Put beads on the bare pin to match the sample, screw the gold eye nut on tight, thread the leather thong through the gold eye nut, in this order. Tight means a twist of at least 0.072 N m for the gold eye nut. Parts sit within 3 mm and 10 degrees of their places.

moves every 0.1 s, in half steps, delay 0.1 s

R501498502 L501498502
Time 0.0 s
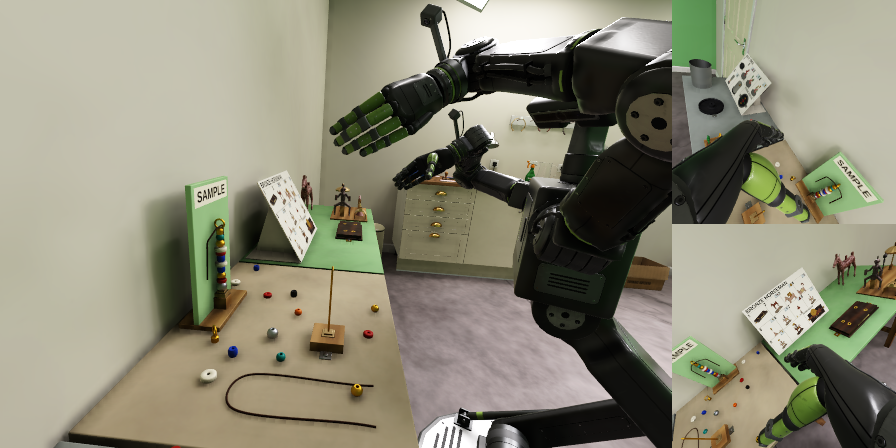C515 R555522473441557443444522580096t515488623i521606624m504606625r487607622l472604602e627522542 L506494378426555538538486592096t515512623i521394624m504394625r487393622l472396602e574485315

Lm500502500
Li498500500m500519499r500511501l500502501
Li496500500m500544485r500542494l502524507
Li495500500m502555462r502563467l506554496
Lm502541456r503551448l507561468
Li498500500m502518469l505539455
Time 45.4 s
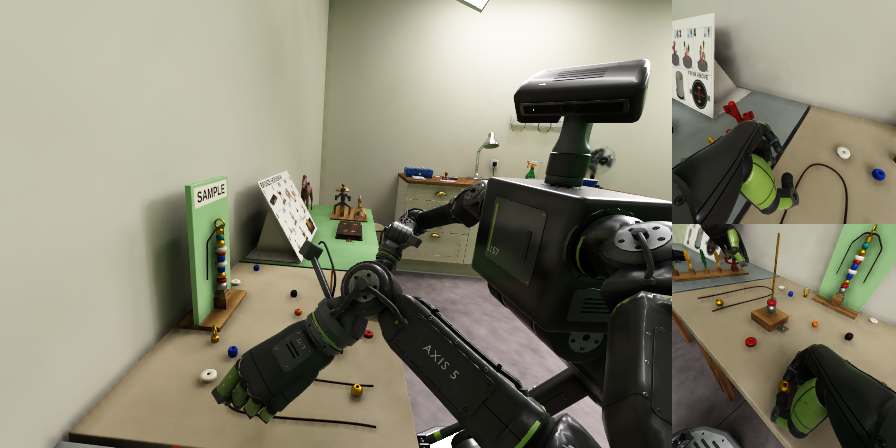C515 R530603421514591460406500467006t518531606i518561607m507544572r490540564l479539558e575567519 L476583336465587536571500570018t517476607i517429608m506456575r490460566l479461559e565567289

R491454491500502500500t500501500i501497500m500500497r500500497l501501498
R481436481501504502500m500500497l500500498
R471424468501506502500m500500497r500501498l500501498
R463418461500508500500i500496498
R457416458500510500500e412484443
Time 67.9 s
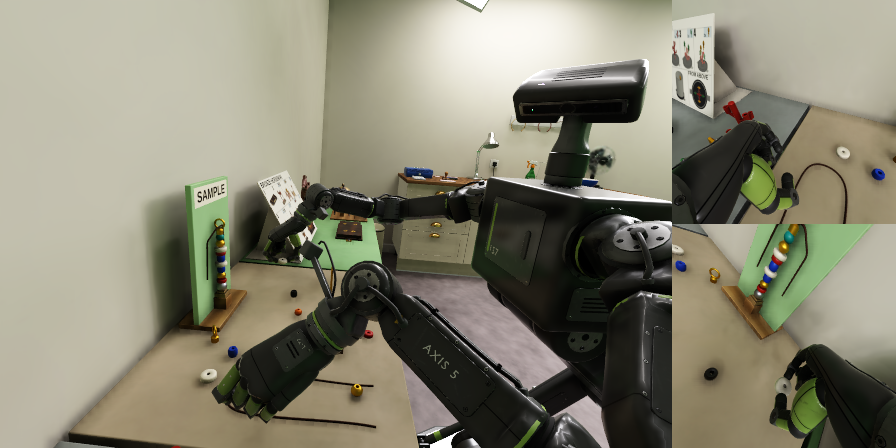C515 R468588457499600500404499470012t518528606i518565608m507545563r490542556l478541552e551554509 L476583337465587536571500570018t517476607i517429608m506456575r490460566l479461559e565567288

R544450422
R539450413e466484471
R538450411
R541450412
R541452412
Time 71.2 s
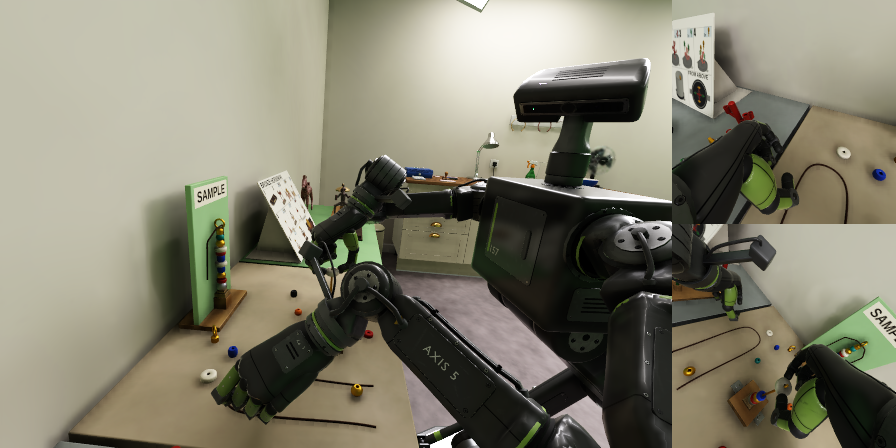C515 R500564389500600500405500469012t517528606i517565608m507545562r490543556l478542551e527544468 L476583336465587536571500570018t517476607i517429608m506456575r490460566l479461559e565567289

hold
hold
R501502502495502498500
R502506504489502497500
R502510504481500494500
R502514504471500493500
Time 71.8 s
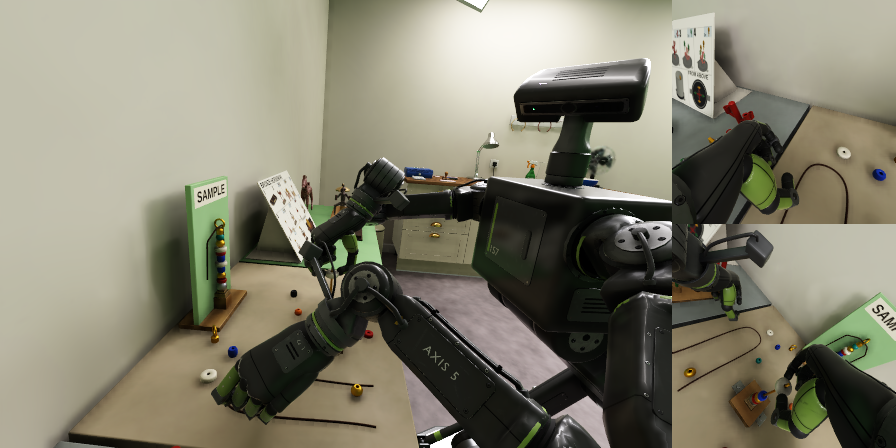C515 R500566389502600496405500470012t516528606i517565608m507545562r490543556l478541551e528546469 L476583336465587536571500570018t517476607i517429608m506456575r490460566l479461559e565567289

R500520504465500490500
R500522504465500490500
R500526504465500490500
R502530504467500490500
R502538504476500493500
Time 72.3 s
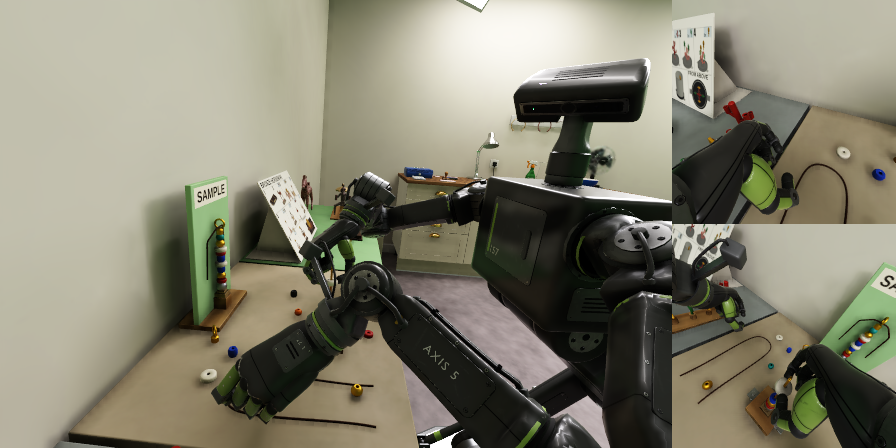C515 R501571388510594468405500470011t516528606i518565608m507545562r490543556l478541551e534559479 L476583336465587536571500570018t517476607i517429608m506456575r490460566l479461559e565567289

R501542502484500495500t500503499i501494498
R501536502490500499500t500501500i500498500
R501526502t500499500i500501500
R501514502t500497500i500503500
Rt499495499i499505499
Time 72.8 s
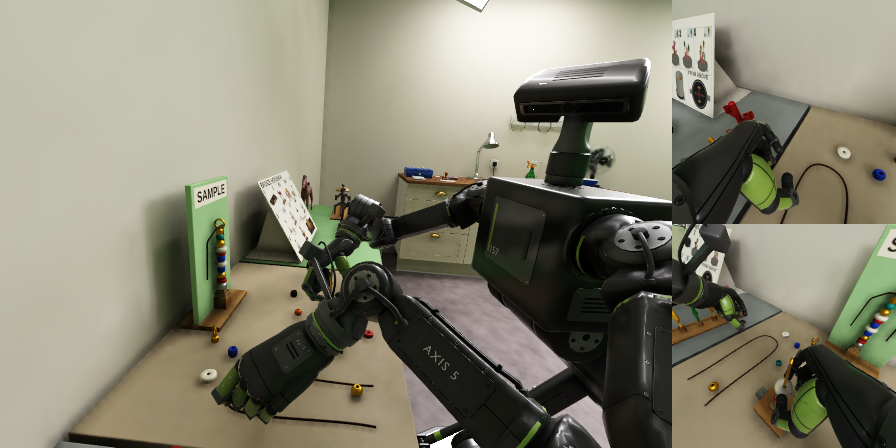C515 R501580388514588455405499470012t517528607i517565608m507545562r490543556l478541551e540569484 L476583336465587536571500570018t517476607i517429608m506456575r490460566l479461559e565567289

Rt499491501i499510500m500499505r500498504l501499504
Rt500493500i499507500m500499506r500499503l500499503
Rt500497500m499501507r500498507l501498506
Rm499500506r500499504l500499503 L500498504
R500494509m500500505 L494500515
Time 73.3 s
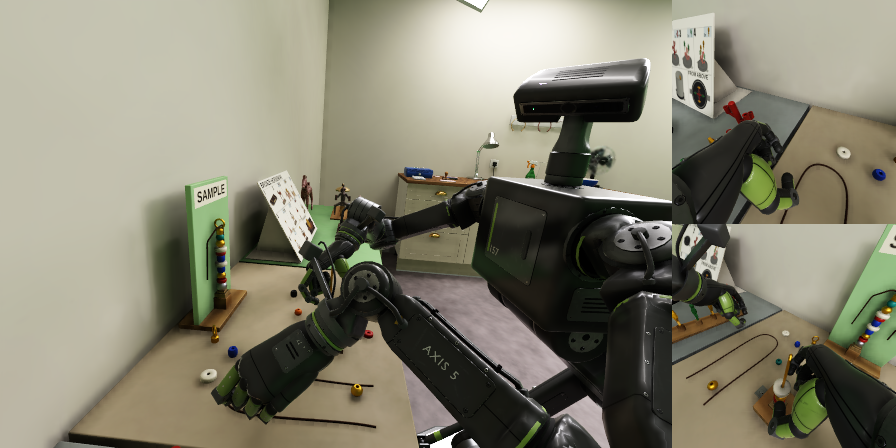C515 R501581388514588455405499470026t516519607i516575608m507544568r490541560l478540554e541569484 L476583336465587536571500570018t517476607i517429608m506456575r490460566l479461559e565567289

R497490520m500499504r500500502l501500502 L489504531
R494484540r500500502l501500502e506484533 L479512557
R495480557499504498500r500500502 L469518581e451516561
R503480576497510499500r500500502l500500502 L463522595e444512573
R511482587497514499500r500500502 L460522599
